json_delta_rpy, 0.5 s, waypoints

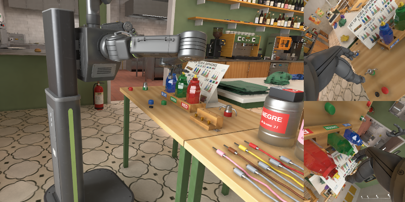R 506 -186 973, 93 -27 -25, 23 96 -18, 50, tips 12 8 105, 20 71 106, 5 71 105, -8 34 55, -18 33 50. L 543 301 1052, 0 0 -100, -93 36 0, 63, tips 13 -2 105, 20 -77 105, 5 -77 105, -8 -34 55, -18 -33 50. Base. Camera -359 -973 1123, 61 75 -28, 78 -62 5

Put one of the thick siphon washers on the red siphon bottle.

{"right": {"position": {"x": -65.2, "y": 48.5, "z": -65.6}, "rotation": {"roll": 10.6, "pitch": 33.2, "yaw": 3.1}, "grip": 0.63, "thumb": {"thumb_x": 0.1, "thumb_y": -0.3, "thumb_z": 0.0}, "index": {"index_x": 0.0, "index_y": 0.2, "index_z": 0.0}, "middle": {"middle_x": 0.0, "middle_y": 0.2, "middle_z": 0.0}, "ring": {"ring_x": 0.0, "ring_y": 0.0, "ring_z": 0.1}, "little": {"little_x": 0.3, "little_y": 0.0, "little_z": -0.2}}, "left": {"position": {"x": 0.2, "y": 0.3, "z": -0.2}, "rotation": {"roll": -0.1, "pitch": 0.0, "yaw": 0.0}, "grip": 0.79, "thumb": {"thumb_x": -0.1, "thumb_y": -0.2, "thumb_z": 0.0}, "index": {"index_x": 0.0, "index_y": -0.2, "index_z": 0.0}, "middle": {"middle_x": 0.0, "middle_y": -0.2, "middle_z": 0.0}, "little": {"little_x": 0.2, "little_y": -0.1, "little_z": 0.0}}, "base": {"forward": 0.1, "left": 0.0, "turn_left": 0.0}}
